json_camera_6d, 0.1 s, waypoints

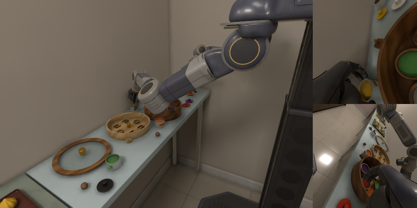R 181 -80 1017, -6 88 47, -63 33 -70, 73, tips 15 3 124, 23 91 126, 7 91 125, -10 41 66, -21 40 59. L -127 10 1046, -22 91 35, 12 38 -92, 54, tips 15 -13 124, 24 -82 126, 7 -81 125, -10 -40 66, -21 -39 60. Base. Camera 448, -5 -92 -39
{"right": {"position": [0.181, -0.080, 1.017], "rotation": [0.775, 0.335, -0.536, -0.629, 0.330, -0.704], "gripper": 0.073, "thumb": [0.015, 0.003, 0.124], "index": [0.023, 0.091, 0.126], "middle": [0.007, 0.091, 0.125], "ring": [-0.010, 0.041, 0.066], "little": [-0.021, 0.040, 0.059]}, "left": {"position": [-0.127, 0.010, 1.046], "rotation": [0.968, 0.162, 0.192, 0.118, 0.381, -0.917], "gripper": 0.054, "thumb": [0.015, -0.013, 0.124], "index": [0.024, -0.082, 0.126], "middle": [0.007, -0.081, 0.125], "ring": [-0.010, -0.040, 0.066], "little": [-0.021, -0.039, 0.060]}, "base": [0.000, 0.000, 0.000]}

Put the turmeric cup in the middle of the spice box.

{"right": {"position": [0.181, -0.080, 1.017], "rotation": [0.775, 0.335, -0.536, -0.629, 0.329, -0.704], "gripper": 0.073, "thumb": [0.015, 0.003, 0.124], "index": [0.023, 0.091, 0.126], "middle": [0.007, 0.091, 0.126], "ring": [-0.010, 0.041, 0.066], "little": [-0.022, 0.040, 0.058]}, "left": {"position": [-0.127, 0.012, 1.047], "rotation": [0.967, 0.158, 0.202, 0.130, 0.379, -0.916], "gripper": 0.049, "thumb": [0.015, -0.016, 0.124], "index": [0.024, -0.079, 0.125], "middle": [0.007, -0.077, 0.125], "ring": [-0.010, -0.040, 0.066], "little": [-0.021, -0.039, 0.060]}, "base": [0.000, 0.000, 0.000]}
